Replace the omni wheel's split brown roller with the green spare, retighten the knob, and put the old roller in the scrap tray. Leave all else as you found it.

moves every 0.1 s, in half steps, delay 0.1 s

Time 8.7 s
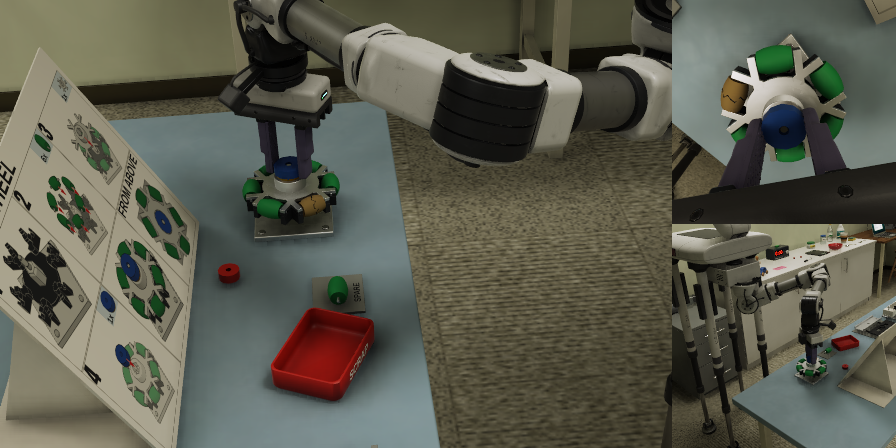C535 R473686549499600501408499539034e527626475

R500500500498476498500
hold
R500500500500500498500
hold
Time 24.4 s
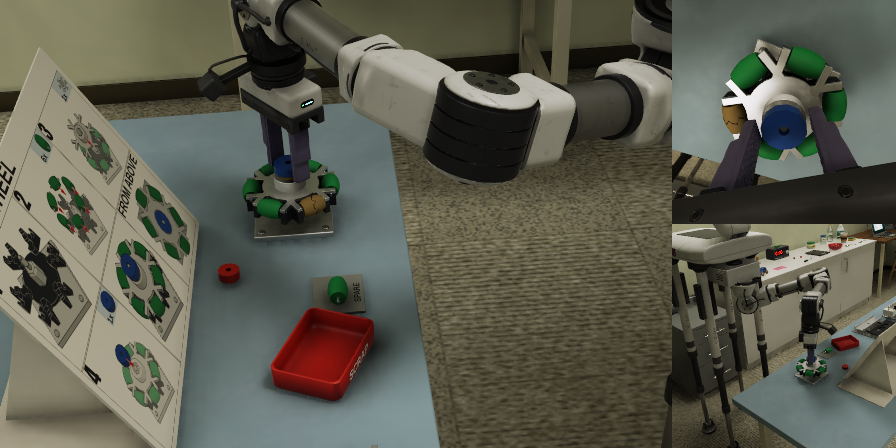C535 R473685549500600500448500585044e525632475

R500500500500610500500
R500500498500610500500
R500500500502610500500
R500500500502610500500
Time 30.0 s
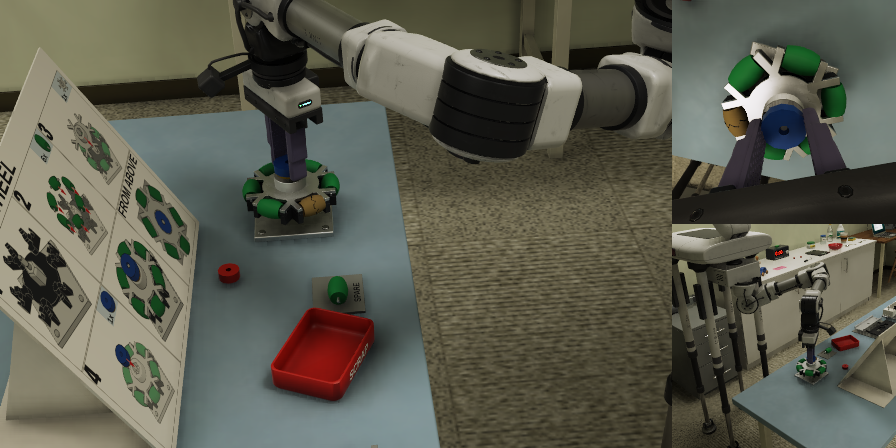C535 R473685549500600500446500584034e527625476

R500500498500390500500e498502502
R500500498498398500514e496508500
R500500498500434498510
hold
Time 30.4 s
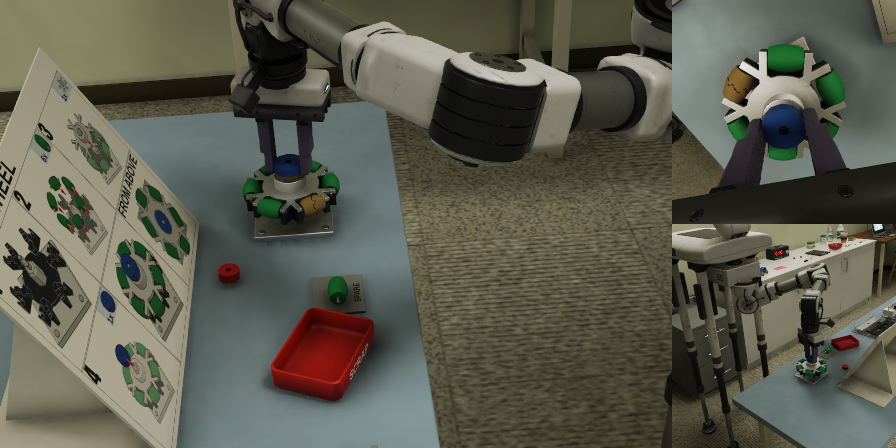C535 R473685549499600500401499515034e527626476

hold
R500500500500500500500
hold
R500500500500508500500
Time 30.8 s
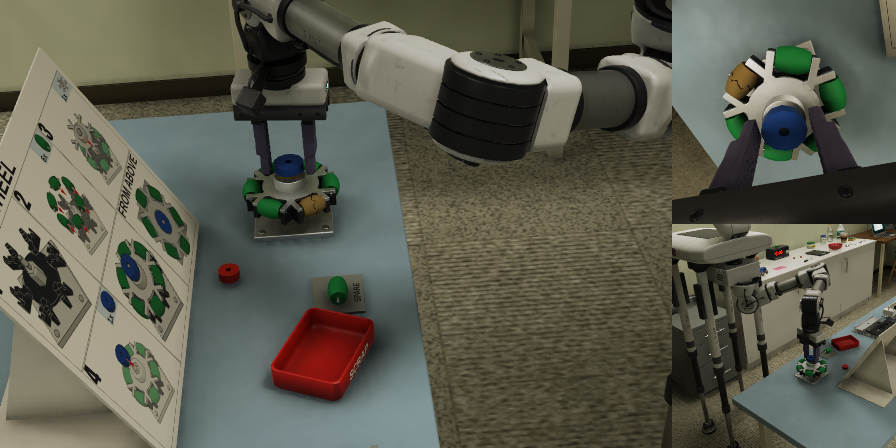C535 R473685549500600501401500510044e527626475

R500500500500546500500
R500500500500586500500
R500500502500606500500
R498500500500608500500
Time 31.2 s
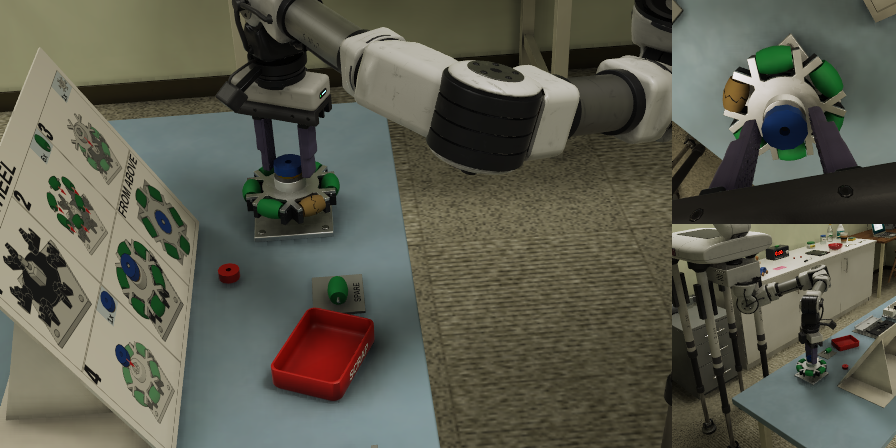C535 R473685549500600500409500541044e526628475

R500500500500610500500
R500500500500610500500
R500500500500610500500e492532498
R500500500500610500500
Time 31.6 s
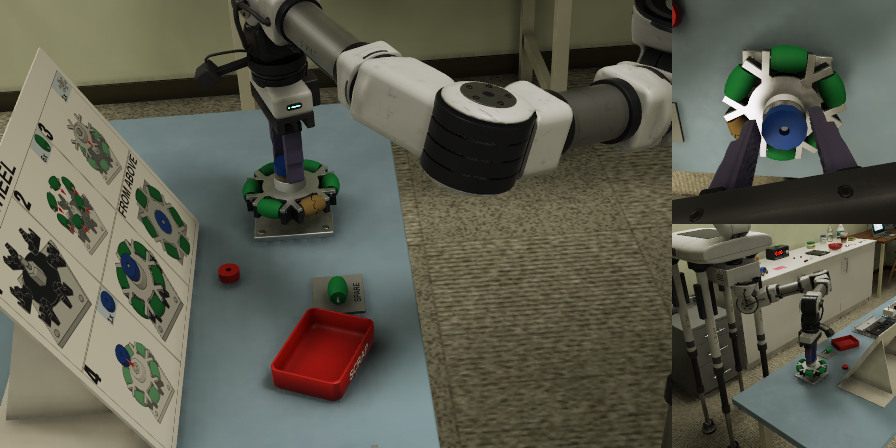C535 R473685549500600500475500597044e524633475

R500500500502610500500
R500500500500610500500
R500500500500610500500
R500500500500610500500
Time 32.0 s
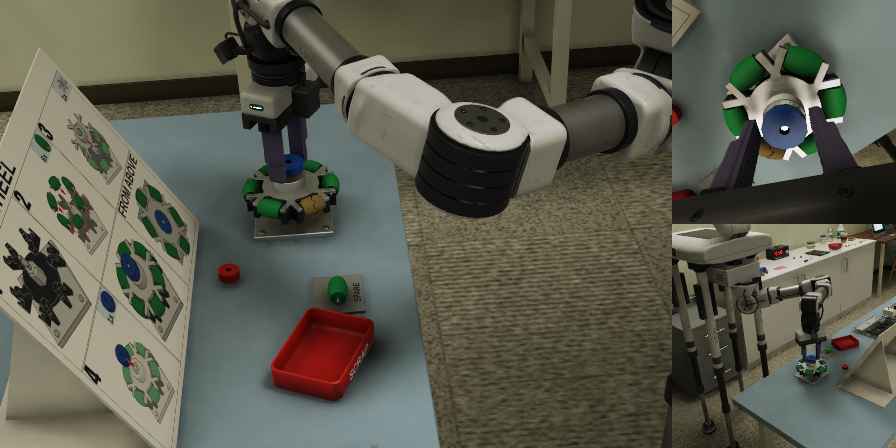C535 R473685549500600500553500585044e523639475

R500500500502610500500e500500500
R500500500500610500500e502488500
R500500500500610500500
R500500500500610500500
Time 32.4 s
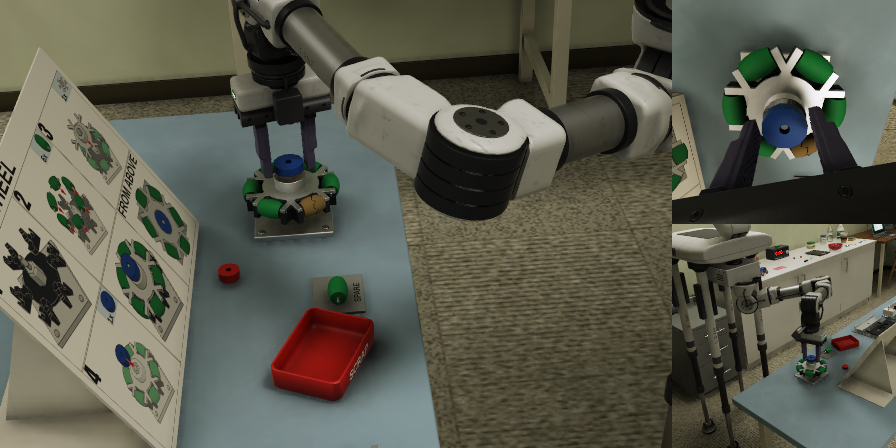C535 R473685549500600500598500520044e523639475

R500500500500610500500e498510500
R500500500500610500500e504484500
R500500500500610500500
R500500500500610500500
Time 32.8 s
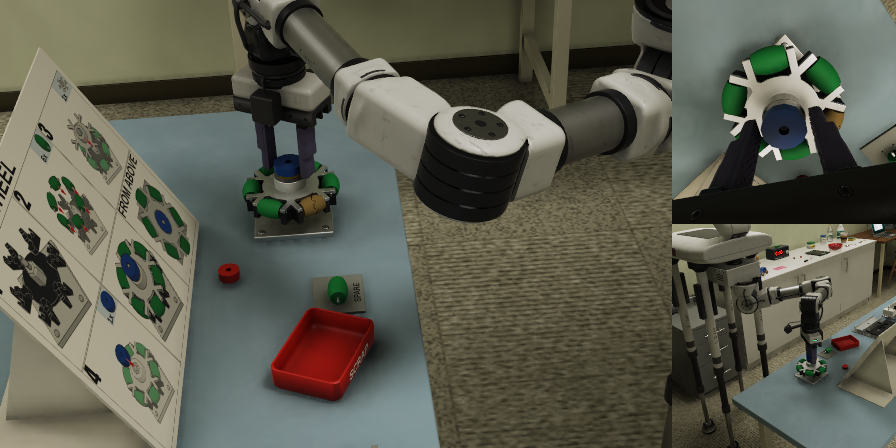C535 R473685549500600500583500444044e523640475

R500500500500610498500
R500500500500610498500e500498500
R500500500500610500500e504482500
R500500500500610500500
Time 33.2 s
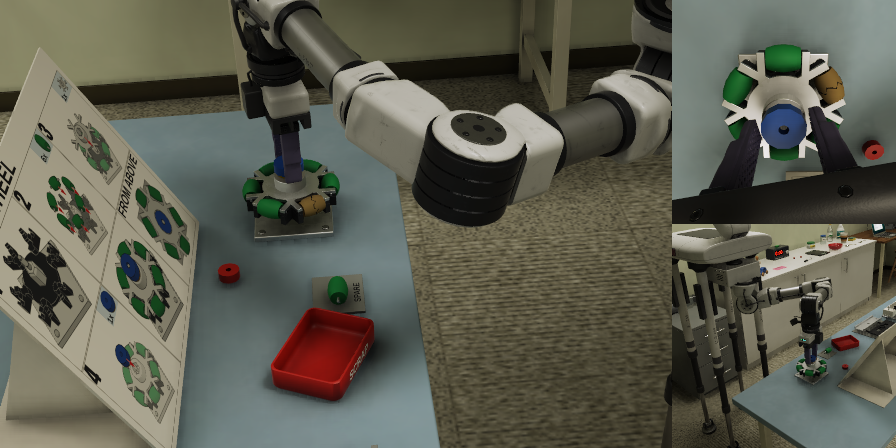C535 R473685549500600500516500401044e522641475

R500500500502610500500
R500500500502602500500
R500500500500564500500
R500500500498524500500
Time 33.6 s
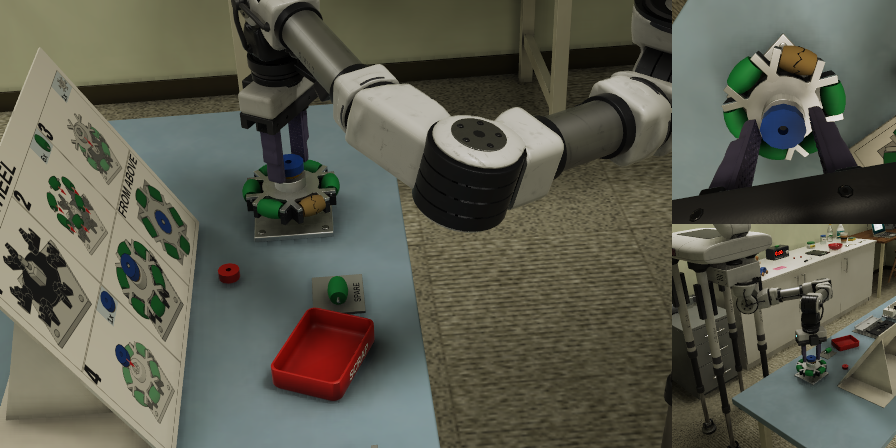C535 R473685549500600500445500417044e522642474

hold
R500500500500500500460
R500500500500500500460
R500500500500500500460
hold
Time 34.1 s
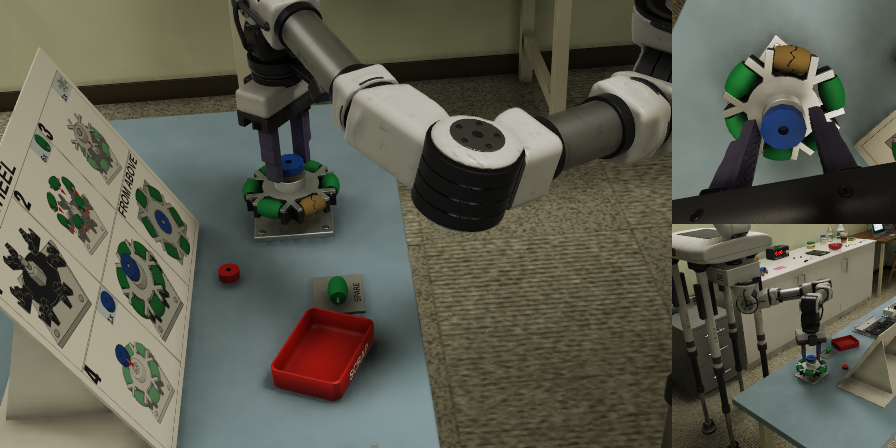C535 R473685549500600500441500419044e522643475

R500500500500500500460
R498500500500500500490
R498500500500500500490
R498500500500500500490
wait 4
R498500500500456500500
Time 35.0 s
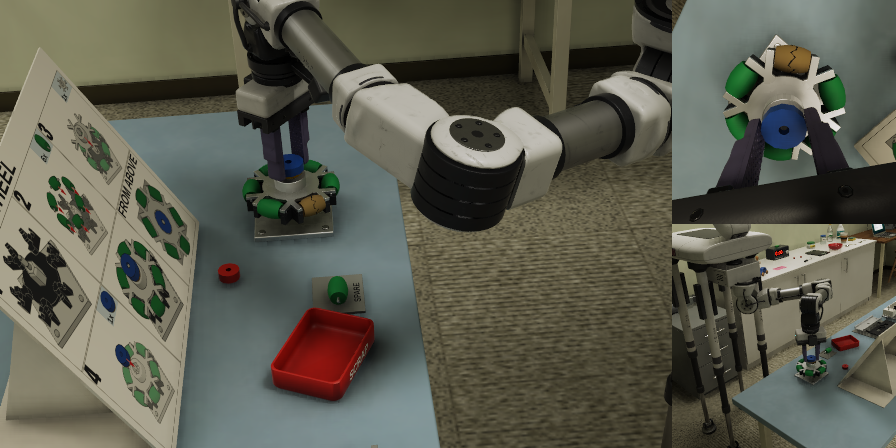C535 R473685549500600500441500419036e522643475

R498500500500412500500
R498500500500392500500
R498500500500392500500
R500500500500392500500
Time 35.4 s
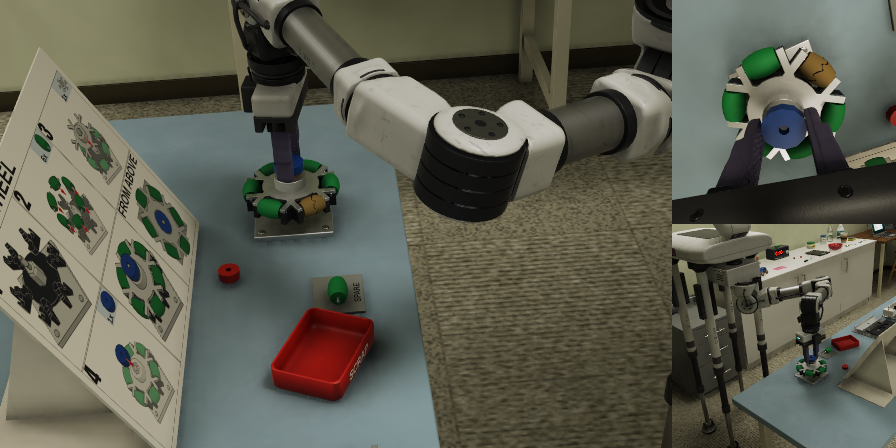C535 R473685549500600500487500401036e523640475

R500500500500390500500
R500500500498390500500
R500500500498392500500
R500500500498392500500
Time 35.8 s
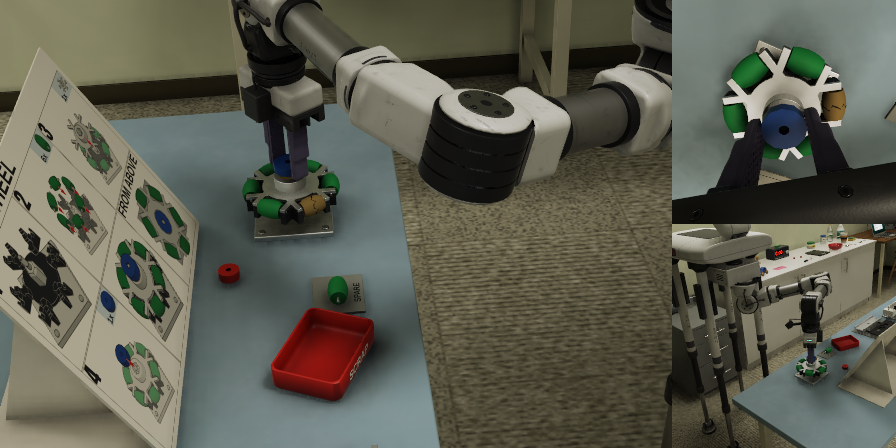C535 R473685549500600500569500427036e524635475

R500500500498392500500
R500500500498392500500
R500500500500392500500
R500500500500392500500
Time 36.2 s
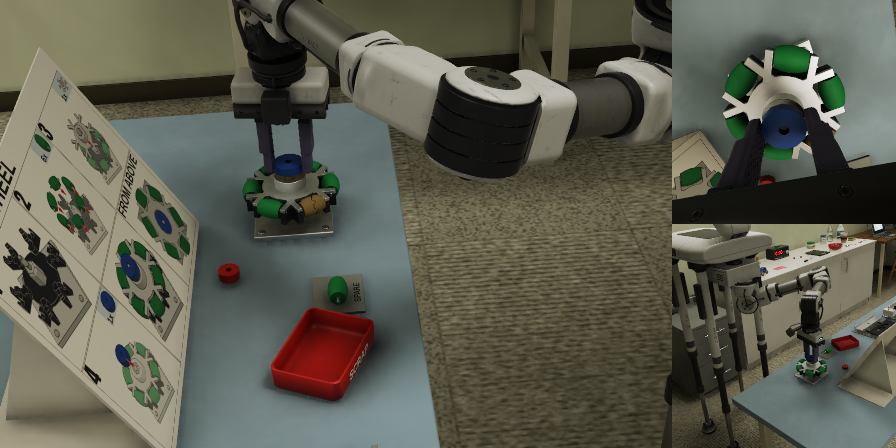C535 R473685549500600500600500498036e525629475

R500500500500394500500
R500500500500394500500e500500500
R500500500498392500500e496508500
R500500500500392498500
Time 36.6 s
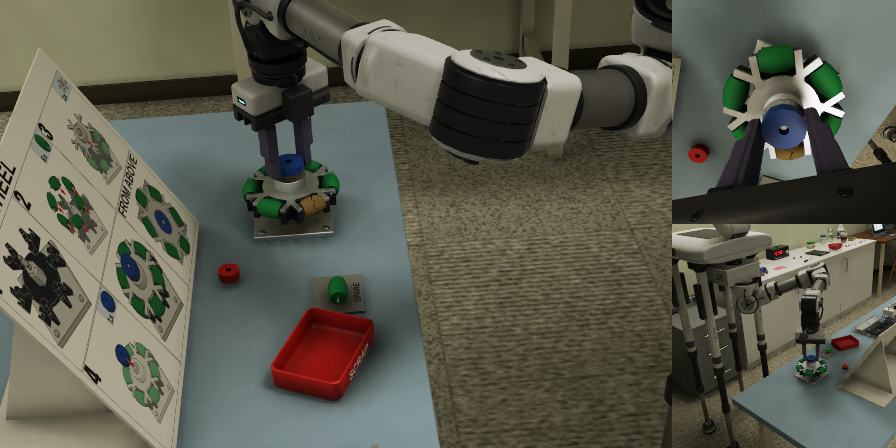C535 R473685549500600500573500569036e527625476

R500500500500392500500e500500500
R500500500498392500500e498504500
R500500500500392500500e500498502
R500500500500392500500e498504500
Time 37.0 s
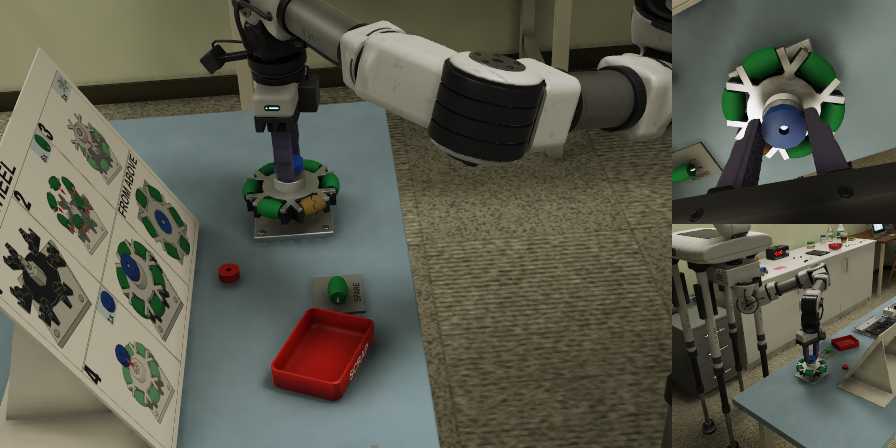C535 R473685549500600500502500600036e527626476

R500500500498392500500
R500500500498392500500e498502500
R500500500498392500500e496510500
R500500500498392498500
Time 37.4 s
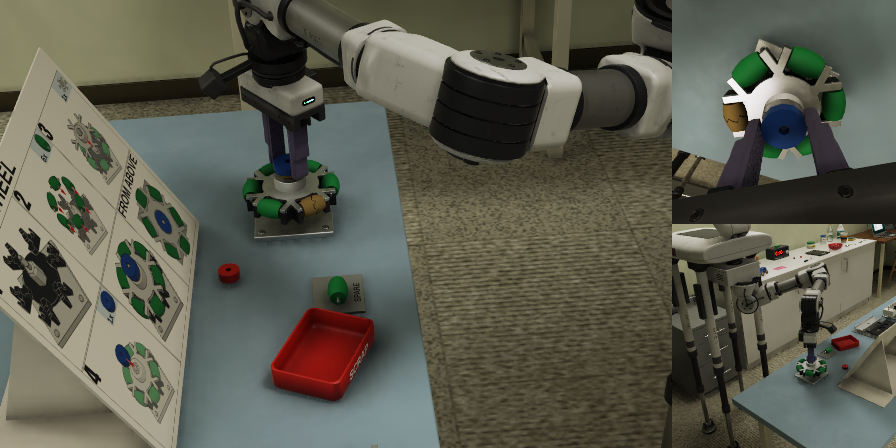C535 R473685549500600500430499572036e527625476

R500500500500400500500e502490504
R500498500500436500500e500504498
R500496498e496518496
Re496514498
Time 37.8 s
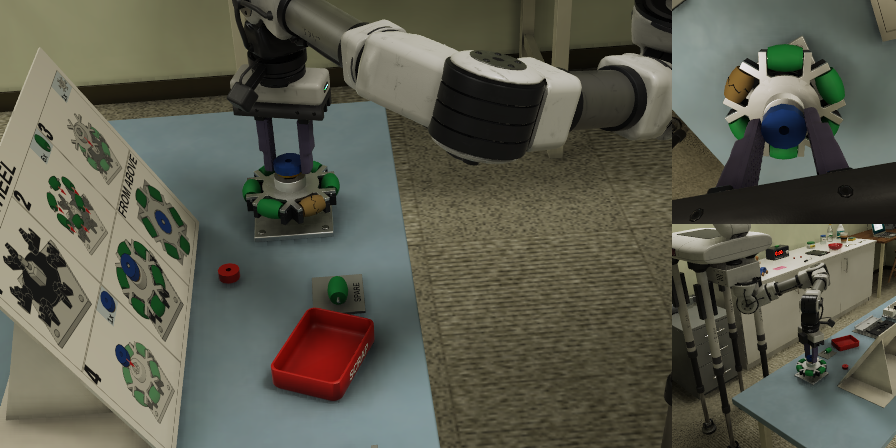C535 R473684549500600500402500522036e527626476

R500498500
hold
hold
R500494500
R500486498
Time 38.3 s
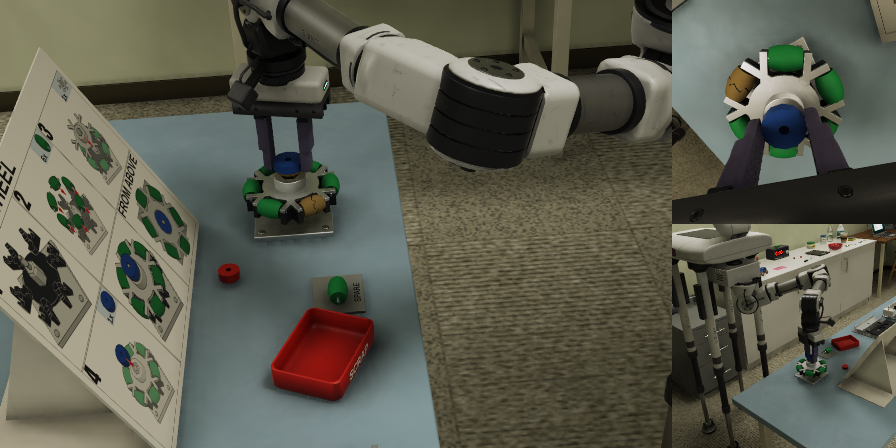C535 R473684549500600500403500522036e526627476

R498474492500506500500
R496468478500516500500
R492478452500536500500
R490500428500556500500
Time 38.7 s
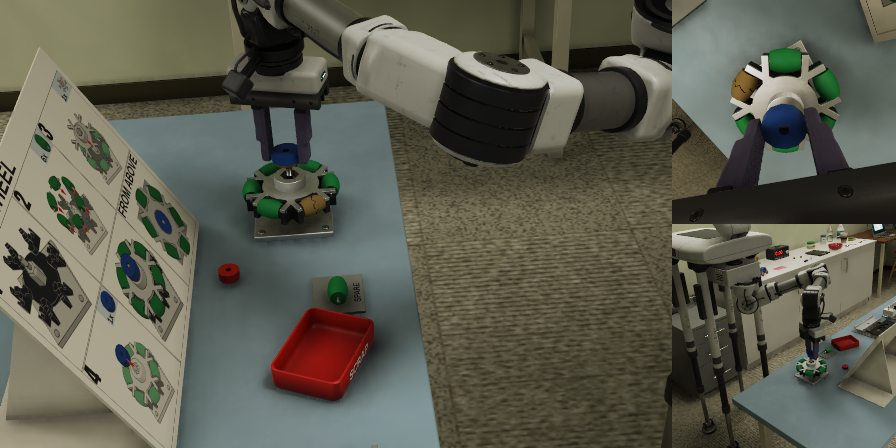C535 R473679547500600500404500528036e527626475

R486526412500568500500
R486544408500570500500
R488556422500560500500
R492564444500546500500
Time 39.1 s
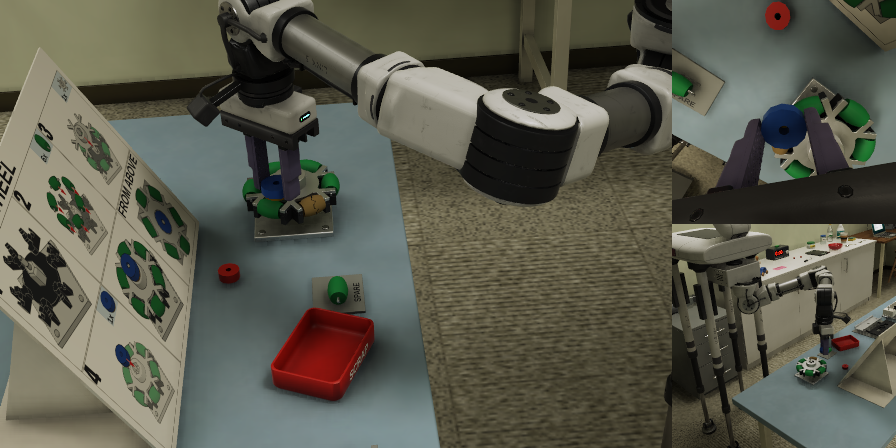C535 R470683530500600500426500567036e534633466

R496568470500526500500
R498564486500512502500
R498550496
R500536500500500500500
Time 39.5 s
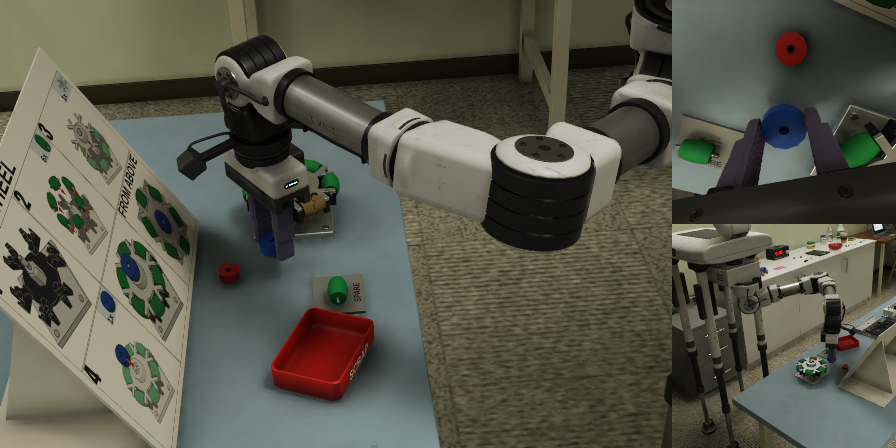C535 R469697522500600500443500582036e537641461

R500522502
R500510502
hold
hold
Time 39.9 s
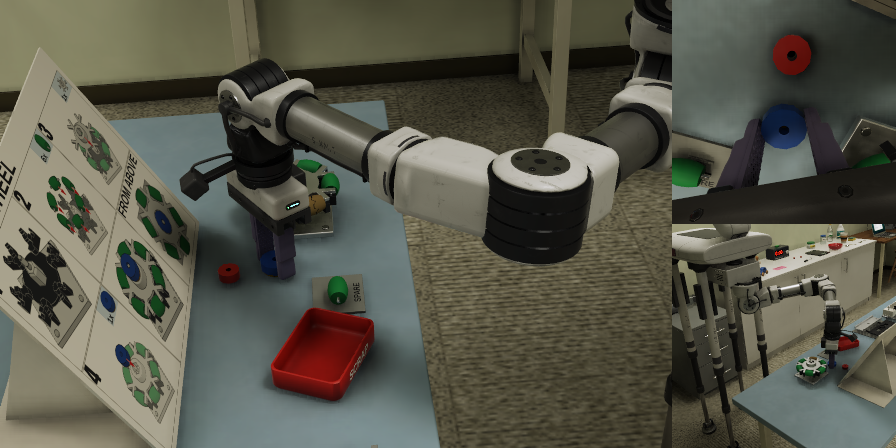C535 R469702522500600500443500582036e536644461

R500500500500500500514
hold
hold
hold
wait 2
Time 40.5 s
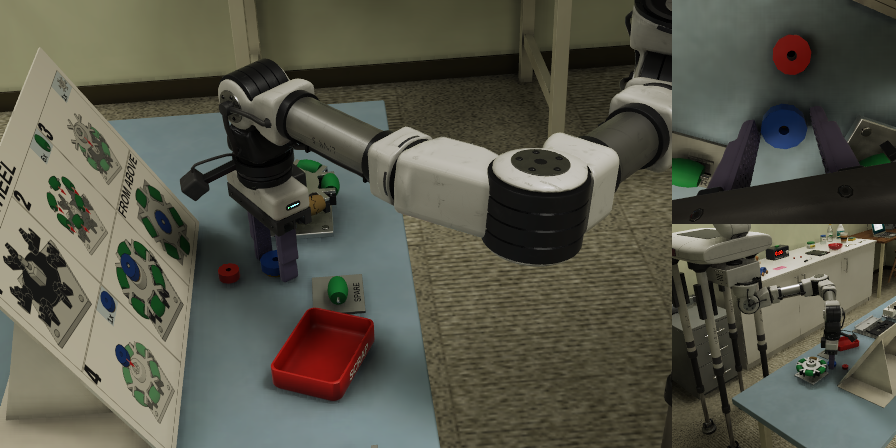C535 R469702522500600500443500582050e536644461

hold
hold
R500486500
R500470500
R502446500e502480502
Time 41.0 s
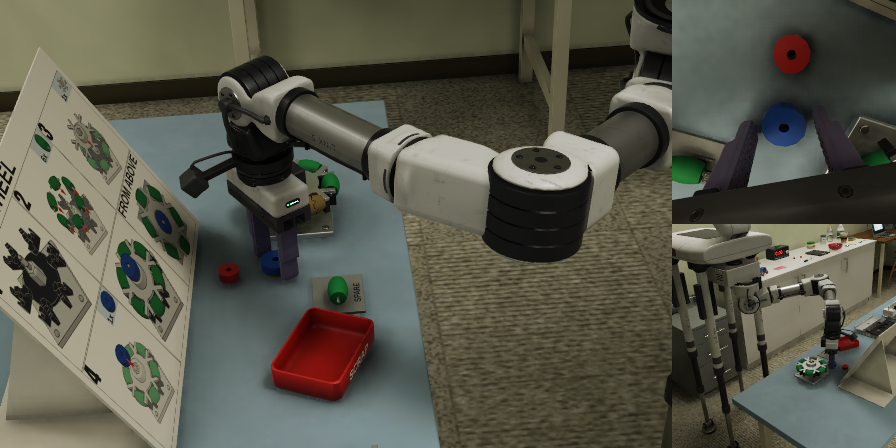C535 R469701522500600500443500582050e536643461

R502430504500504502500
R502422518498512510500
R502426536498522518500
R506438560496534526500
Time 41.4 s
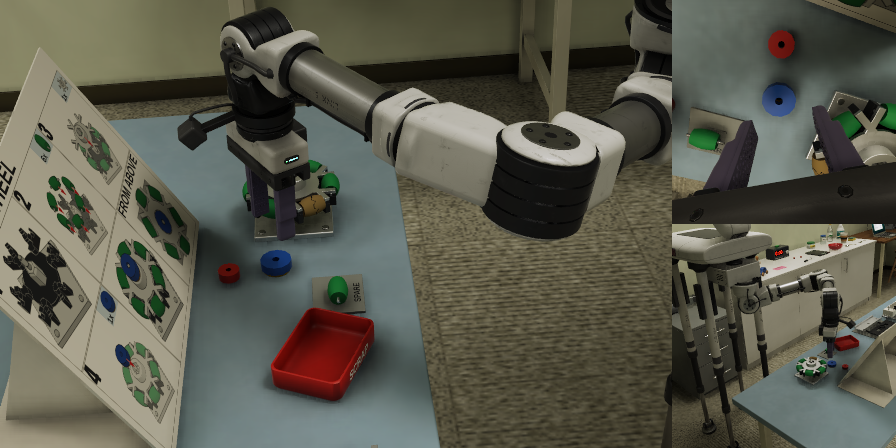C535 R469686525495600500448498585050e537637462

R508454578492544534500
R510478586486550540500
R510502584484550540500
R506526568488538530500
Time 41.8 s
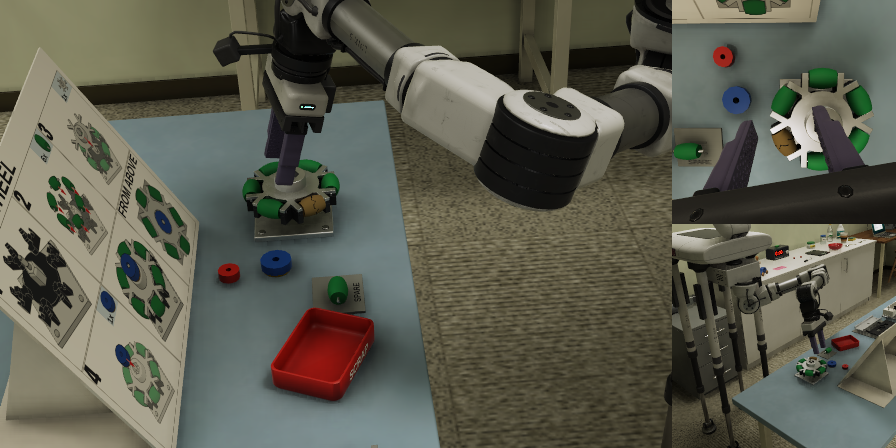C535 R471678541469595498479496598050e536631465

R504542546490526520500
R502546522494512510500
R502538508500504504500
R502526502
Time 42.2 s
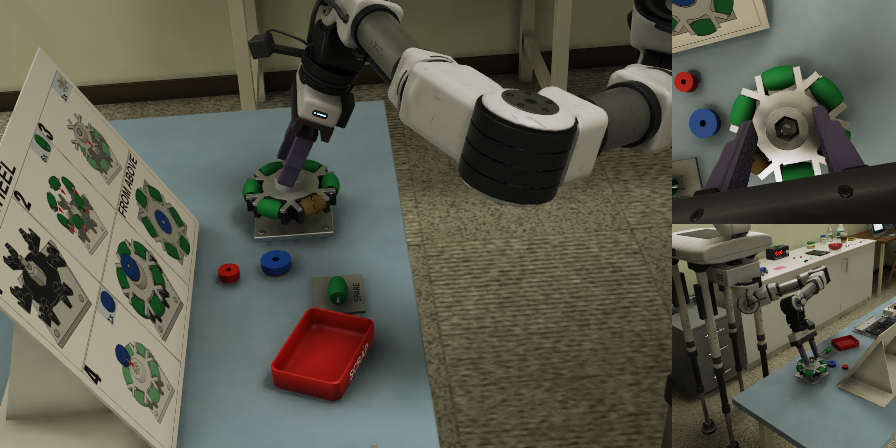C535 R472686549457590497495500600050e533632467

R500514500500500500460
R500504500500500500460
R500500498500500500460
R500500498
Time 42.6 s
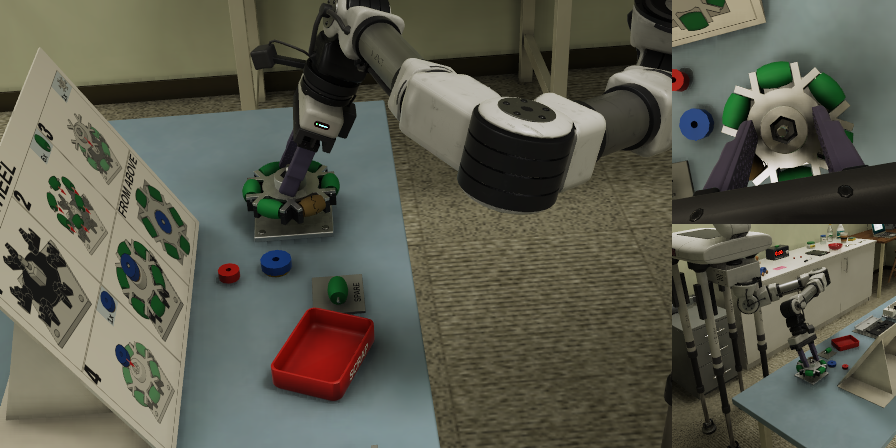C535 R472689549457590498495500600050e532633467

R500500500500500500460
R500500500500500500490
R500500500500500500490
R500500500500500500490
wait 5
R500496500
R500488500
R500470500e500494502
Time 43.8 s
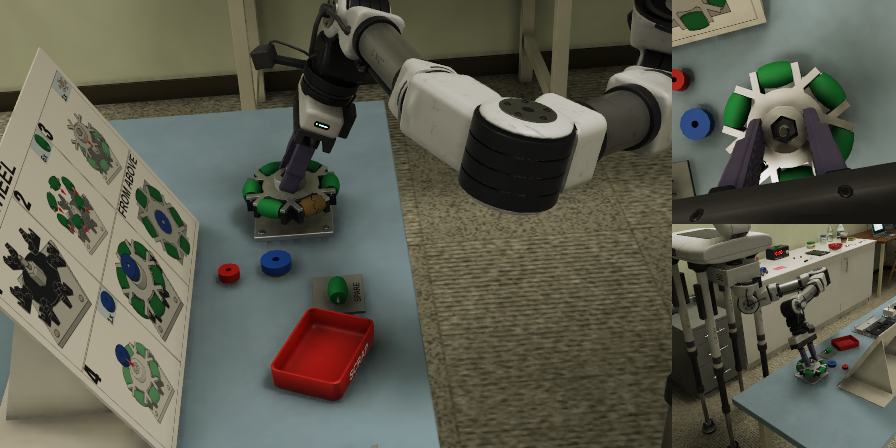C535 R472688549457590498496500600035e533633467

R500452502
R500438508
R502436518
R506456542
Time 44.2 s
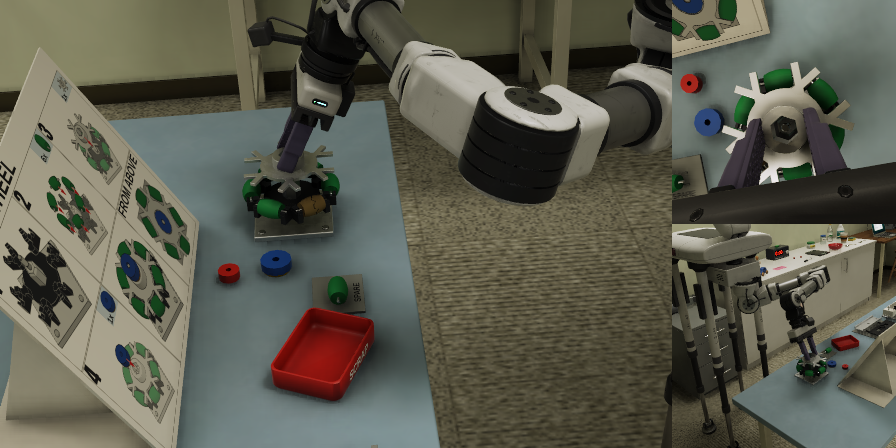C535 R472679550457590498495500600035e533630467

R510482568
R514510592
R516528600
R516540600
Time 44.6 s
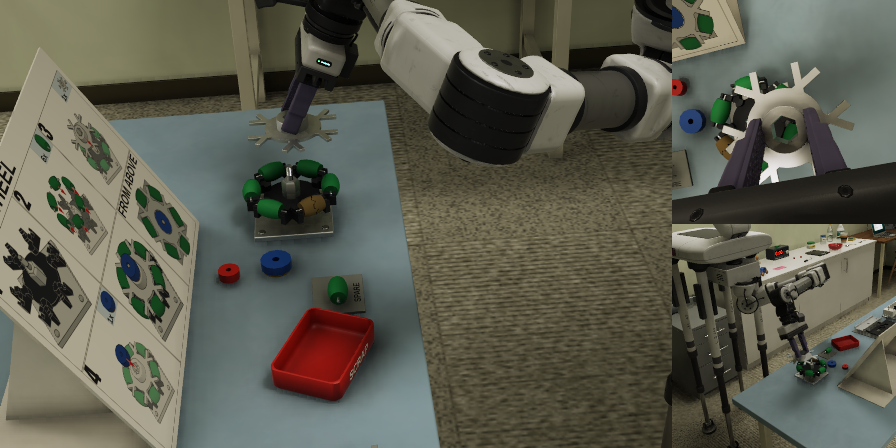C535 R474675563457590498495500600035e525625477

R514546594
R512556572
R508562548
R504566524
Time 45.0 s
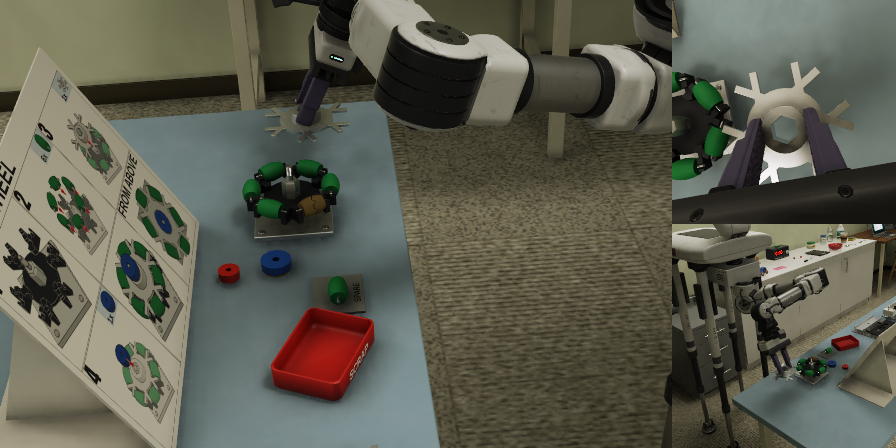C535 R477685582457590498495500600035e514626494

R502564508
R502552500
R502538500
R500520500
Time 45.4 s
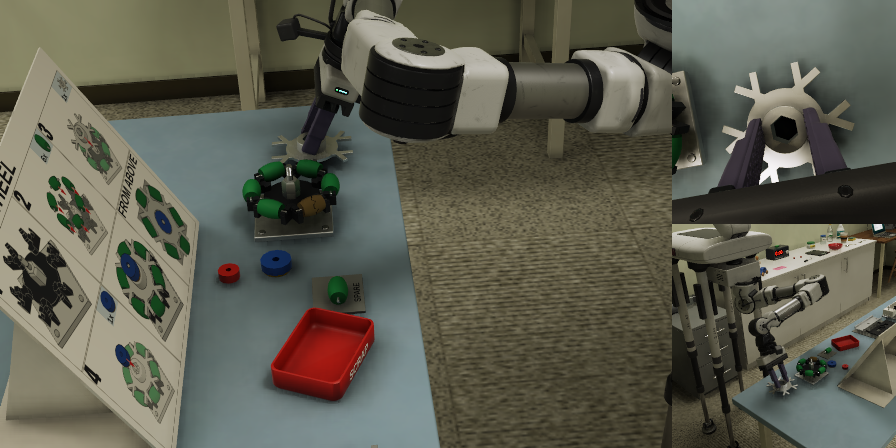C535 R478698585457590498495500600035e510632497

R500510500
hold
hold
R500502500500500500517
R500500500
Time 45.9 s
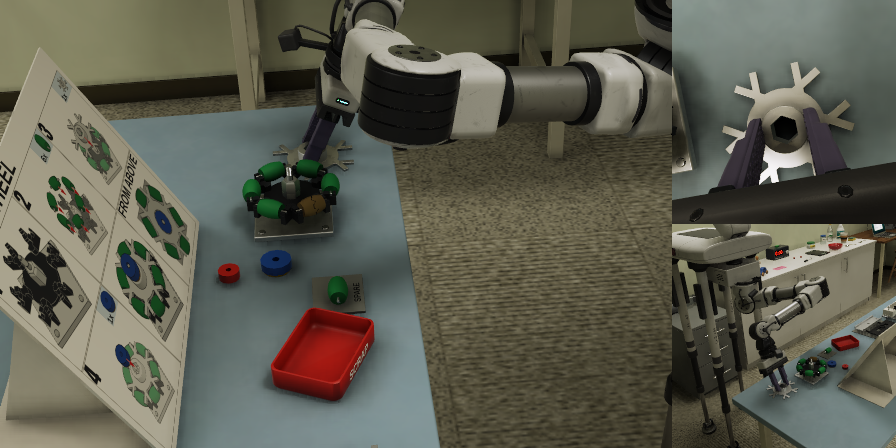C535 R478701585457590498495500600035e510633497

hold
hold
hold
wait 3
R500486500
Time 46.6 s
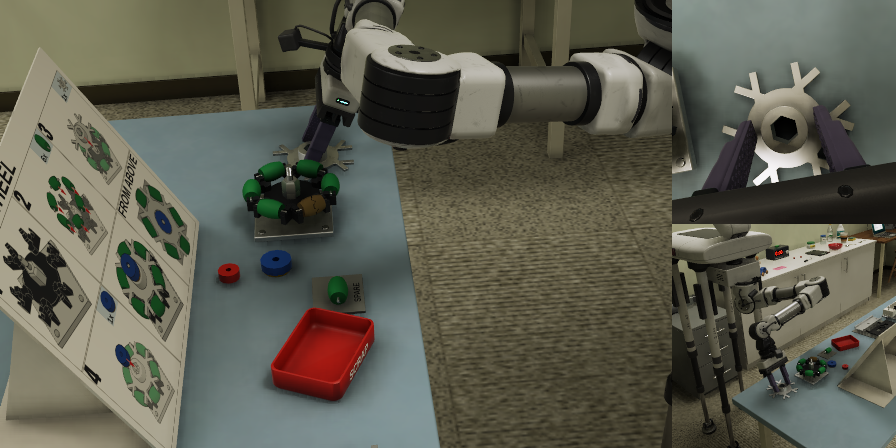C535 R478701585457590498495500600052e510633497

R500470498
R500448488502496500500
R500432474504492500500
R502426452508484500500
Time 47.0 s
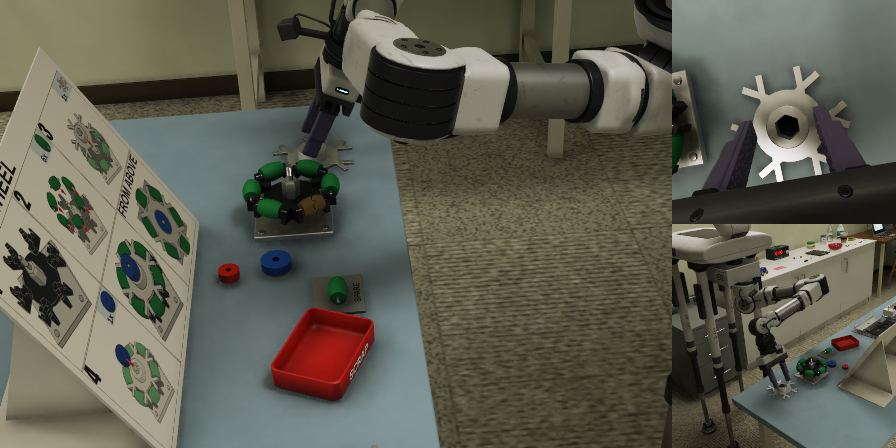C535 R478695585457590498495499600052e511630496

R504430430510478500486
R502442412514472498500
R504458400516470498500
R504476394518466498500e572522408
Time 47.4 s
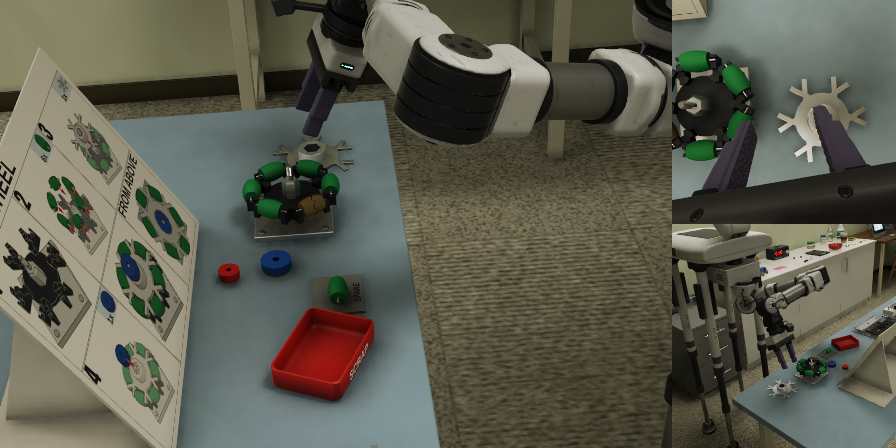C535 R478680571457590499480492598052e521625482

R504492394518466500500
R502514400516468500500
R502534410514472498500
R502550436510480498500
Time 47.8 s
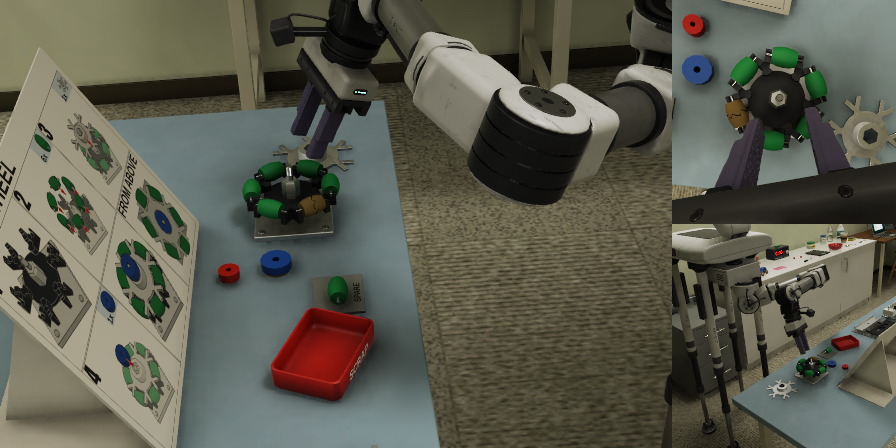C535 R479678549458591501457479588038e537631464

R502558462506486500500
R502554484
R500542494
R500526500
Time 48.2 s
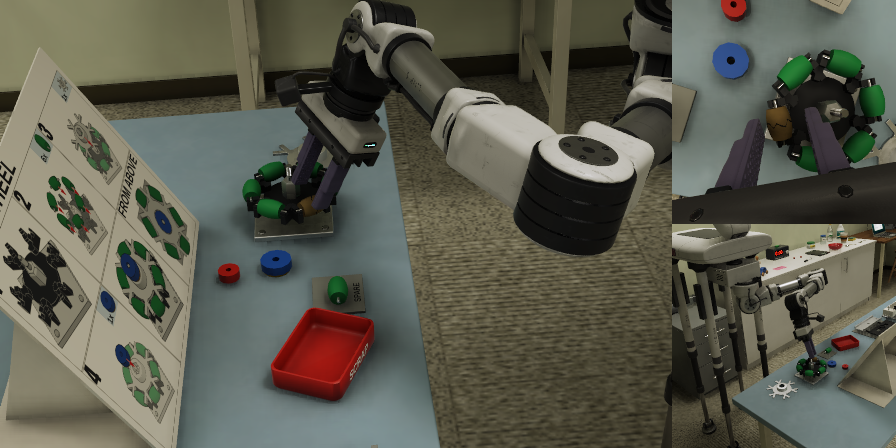C535 R479688539458591501448475582038e544639457

R500514502
hold
hold
R500500500500500500462
